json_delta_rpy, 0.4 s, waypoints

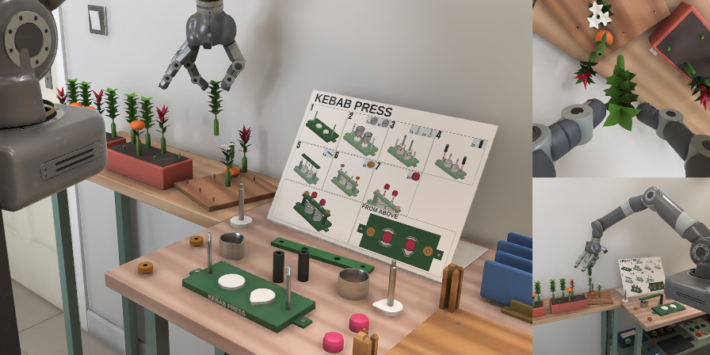R 793 114 257, 24 10 -97, -37 93 0, 29, tips 0 -27 176, 30 115 165, 0 25 178, -30 113 166. Camera -544 -671 583, 85 41 -34, 44 -90 1

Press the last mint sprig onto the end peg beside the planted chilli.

{"arm": {"position": {"x": -24.3, "y": 75.3, "z": -20.5}, "rotation": {"roll": -0.2, "pitch": 0.0, "yaw": 7.5}, "grip": 0.09, "thumb": {"thumb_x": 0.0, "thumb_y": 2.9, "thumb_z": -0.7}, "index": {"index_x": 0.0, "index_y": -2.4, "index_z": 1.2}, "middle": {"middle_x": 0.0, "middle_y": -5.0, "middle_z": -0.8}, "ring": {"ring_x": 0.0, "ring_y": 0.2, "ring_z": -0.4}}}
